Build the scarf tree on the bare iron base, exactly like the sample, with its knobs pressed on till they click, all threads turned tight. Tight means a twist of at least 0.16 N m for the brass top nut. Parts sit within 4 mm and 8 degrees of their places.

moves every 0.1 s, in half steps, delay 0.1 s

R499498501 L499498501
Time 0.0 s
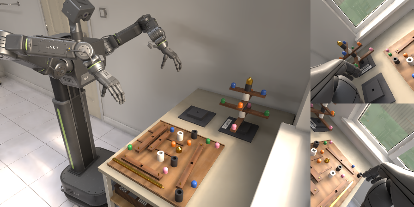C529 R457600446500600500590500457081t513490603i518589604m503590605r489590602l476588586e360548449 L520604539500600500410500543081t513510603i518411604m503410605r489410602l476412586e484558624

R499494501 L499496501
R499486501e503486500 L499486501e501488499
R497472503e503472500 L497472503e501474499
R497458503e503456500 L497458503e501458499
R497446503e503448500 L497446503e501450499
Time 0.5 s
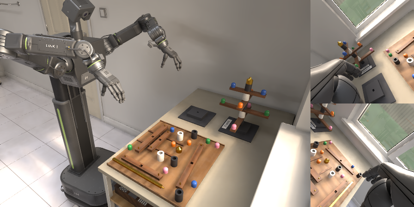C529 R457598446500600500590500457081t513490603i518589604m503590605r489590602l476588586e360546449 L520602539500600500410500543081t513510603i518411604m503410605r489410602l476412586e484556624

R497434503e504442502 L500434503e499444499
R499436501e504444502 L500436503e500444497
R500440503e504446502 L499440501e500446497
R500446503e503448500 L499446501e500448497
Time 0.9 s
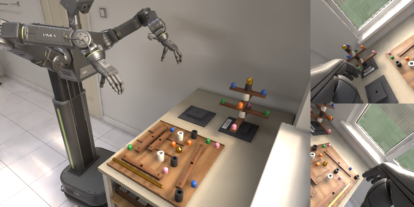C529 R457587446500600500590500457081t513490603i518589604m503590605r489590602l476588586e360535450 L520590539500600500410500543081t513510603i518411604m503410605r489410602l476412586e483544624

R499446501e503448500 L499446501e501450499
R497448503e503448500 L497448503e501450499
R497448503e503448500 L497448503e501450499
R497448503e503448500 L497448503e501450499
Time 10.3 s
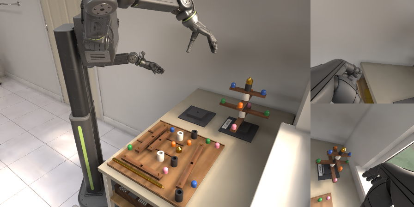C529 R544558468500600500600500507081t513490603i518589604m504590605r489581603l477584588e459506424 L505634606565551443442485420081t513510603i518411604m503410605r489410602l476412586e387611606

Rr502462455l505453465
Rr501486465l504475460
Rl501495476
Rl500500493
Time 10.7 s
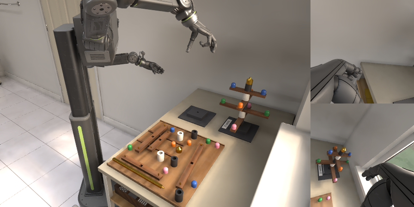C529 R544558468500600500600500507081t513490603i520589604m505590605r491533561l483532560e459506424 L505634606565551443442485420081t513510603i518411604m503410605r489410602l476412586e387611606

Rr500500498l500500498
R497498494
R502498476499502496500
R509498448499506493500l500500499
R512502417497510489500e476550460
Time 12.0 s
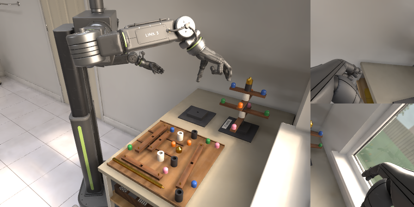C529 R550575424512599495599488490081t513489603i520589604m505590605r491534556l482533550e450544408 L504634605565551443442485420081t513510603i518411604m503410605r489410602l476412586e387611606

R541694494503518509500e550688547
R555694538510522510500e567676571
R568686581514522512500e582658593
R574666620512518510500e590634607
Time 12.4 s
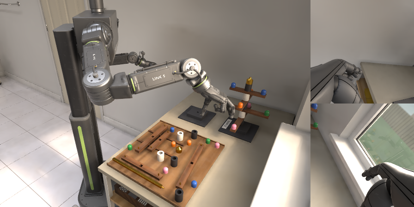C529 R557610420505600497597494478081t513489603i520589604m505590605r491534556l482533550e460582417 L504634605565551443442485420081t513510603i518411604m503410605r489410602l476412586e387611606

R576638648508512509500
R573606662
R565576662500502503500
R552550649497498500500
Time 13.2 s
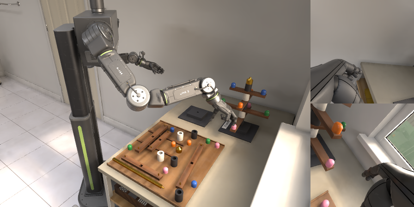C529 R576639463500600500596501472081t513489603i520589604m505590605r491534556l482533550e482601446 L505634606565551443442484420081t513510603i518411604m503410605r489410602l476412586e387611606

hold
R499498501500500500500
R497498500
hold
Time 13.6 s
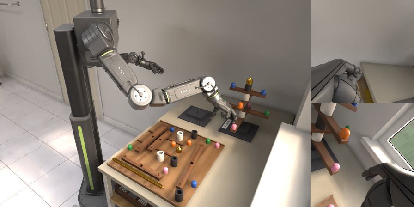C529 R578640466500600500596500473081t513489603i520589604m505590605r491534556l482533550e483602449 L505634606565551443442485420081t513510603i518411604m503410605r489410602l476412586e387611606

hold
hold
hold
R494498500
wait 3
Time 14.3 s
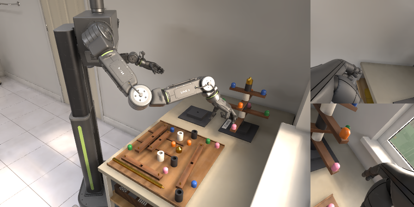C529 R577640466500600500596500473081t513489603i520589604m505590605r491534556l482533550e483602448 L505634606565551443442485420081t513510603i518411604m503410605r489410602l476412586e387611606

R500518500t500501500i500497501m500499500
R500542500t500506501i500491501m500493500
R499572501t500511501i500486501m500488500
R499592501t500515501i500488500m500488500
R497604500t500513500i500489500m500488500
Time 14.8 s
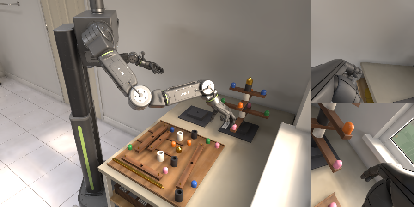C529 R577646466500600500596500473074t513495604i520580606m505583605r491534556l482533550e482603450 L505634606565551443442485420081t513510603i518411604m503410605r489410602l476412586e387611606

R497606500t500512500i500489500m500488500
R496594501t500507500i500494500m500488500
R497576500t500506500i500496500m500495500
R497546503t500505500i500497500m500496500
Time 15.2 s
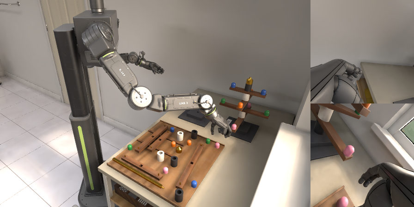C529 R577665466500600500596500473044t513510605i520567605m505567605r491534556l482533550e483607457 L505634606565551443442485420081t513510603i518411604m503410605r489410602l476412586e387611606

R497520500t500513498i500493499m500495498r500500499l500500499
Rt500501500i500498500m500498500l500499500
Rt501510498i500494499m500494499
Rt500496501i500502500m500501501
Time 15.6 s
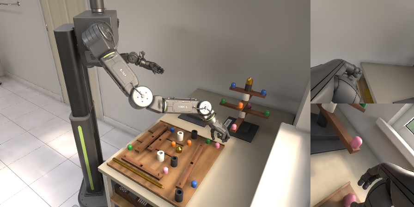C529 R577669466500600500596500473033t513518604i520562605m505563605r491534555l482533550e483607458 L505634606565551443442485420081t513510603i518411604m503410605r489410602l476412586e387611606

hold
hold
hold
R500498500
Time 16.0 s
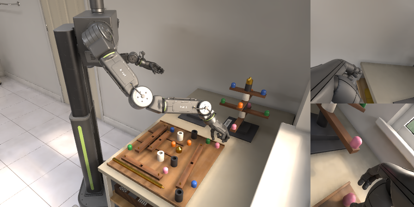C529 R577669466500600500596500473036t513515605i520564605m505564605r491534555l482532550e483607458 L505634606565551443442485420081t513510603i518411604m503410605r489410602l476412586e387611606

hold
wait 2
R500510500t500504500i500498500m500497500
R499522499t500506500i500496500m500495500
R499532499m500495500
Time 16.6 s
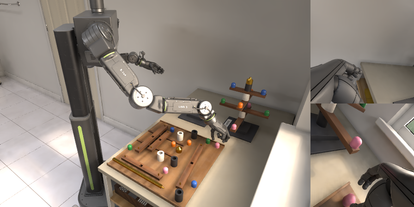C529 R578670466500600500596500473035t513515605i520564605m505563605r491534555l482532550e483607458 L505634606565551443442485420081t513510603i518411604m503410605r489410602l476412586e387611606

R497534500t500505500i500496500m500495500
R499526501t500505500i500496500m500495500
R499516501i500496500m500495500
Rt500504500i500496500m500495500
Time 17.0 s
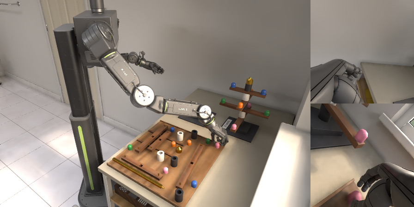C529 R578676466500600500596500473021t513523605i520558605m505556605r491534555l482532550e485607461 L505634606565551443442485420081t513510603i518411604m503410605r489410602l476412586e387611606

R497502500t500499500i500496500m500499500
hold
Ri500496500
Ri500496501
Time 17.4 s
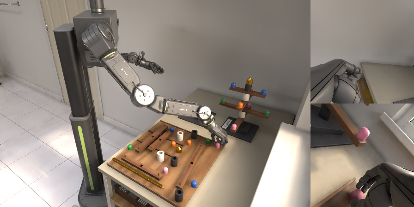C529 R578676466500600500596500473019t513522605i520554605m505555606r491534555l482532550e485607462 L504634606565551443442485420081t513510603i518411604m503410605r489410602l476412586e387611606

Rt500502499i500501500
Rt500508498i500499499m500497499l500501499
R497494500t501511497i500498498m500495498r500500498l501500498
R487474498t501508499m500496499
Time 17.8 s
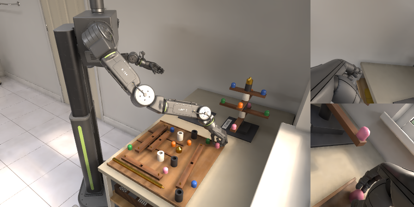C529 R578676466500600500596500473019t513523604i520554605m505555605r491534555l482532550e485607462 L505634606565551443442484420081t513510603i518411604m503410605r489410602l476412586e387611606

R472452496t501508498i499496499m500495498r500500497l501500498
R438442493t501510498i499495499m500494498l501500498
R405444490t501511497r500500498
R397458490t501513496i499494498m499493497r500500498l500500498e407512422
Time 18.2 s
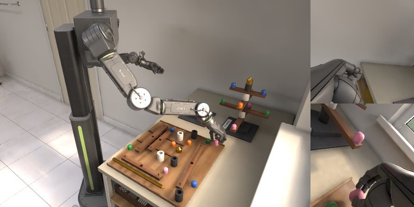C529 R574670466500600500596500473017t513524604i520553605m506554605r492533552l483533547e479609456 L505634606565551443442484420081t513510603i518411604m503410605r489410602l476412586e387611606

R408472490t501514496i499493498r500500498l500500498
R441488495r500500498
R470496498m500493497r500500498l500501498
Rr500501498
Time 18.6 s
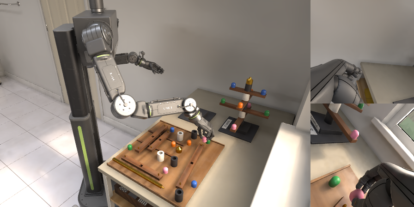C529 R558665464501600500596499473016t513525604i520553605m505554605r492533550l482533545e465611444 L504634606565551443442485420081t513510603i518411604m503410605r489410602l476412586e387611606

hold
hold
R497498500
hold
Rm500493498r500501499l500501499
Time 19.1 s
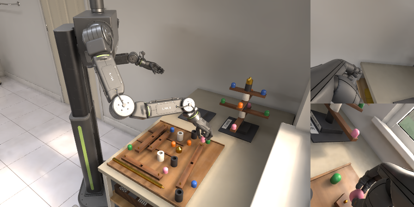C529 R557665464500600500596500473016t513524604i520553605m505554605r492534548l482534544e464610444 L505634606565551443442485420081t513510603i518411604m503410605r489410602l476412586e387611606

R497500500
hold
hold
hold
R497512503501500507500r499501499
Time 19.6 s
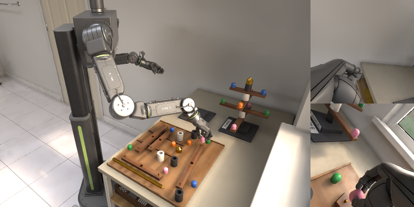C529 R557665464500600500596500473016t513524604i520553605m505554605r492535547l482535543e464611444 L505634606565551443442484420081t513510603i518411604m503410605r489410602l476412586e387611606

R497526506502500514500
R497530506502500514500
R496526504
R497518503
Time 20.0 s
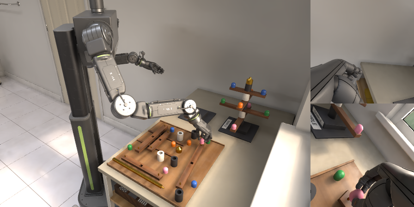C529 R557668465494600501596506473016t513524604i520553605m505554605r491536547l482535543e466611446 L505634606565551443442485420081t513510603i518411604m503410605r489410602l476412586e387611606

R497514500
R497512500
R499512501
R499508501
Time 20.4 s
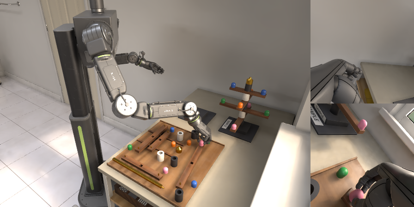C529 R557671465493600501596507473016t513524604i520553605m506554605r491536547l482535543e467611447 L504634606565551443442485420081t513510603i518411604m503410605r489410602l476412586e387611606

hold
hold
R497502500t501519494i498491497m499491496r500500501
R497506500t504534483i497483493m499483491l500500501
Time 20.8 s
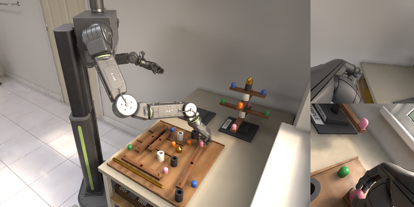C529 R557672465493600501596507473016t513524604i520552605m505554605r491536547l482535543e467611447 L505634606565551443442485420081t513510603i518411604m503410605r489410602l476412586e387611606

R497512500t507546469i496476488m498476486
R497518500t507546468i497476487
R497522500i496475487m498475486r500501499l500500499
R496524498
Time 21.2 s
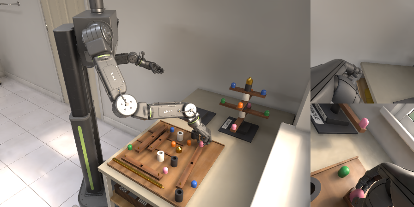C529 R557673465493600501596507473014t513526604i520551605m506553605r491536548l481535544e467612448 L504634606565551443442485420081t513510603i518411604m503410605r489410602l476412586e387611606

R496524498t508546467i496476488m498476486
hold
R497524497
Ri495478489
hold
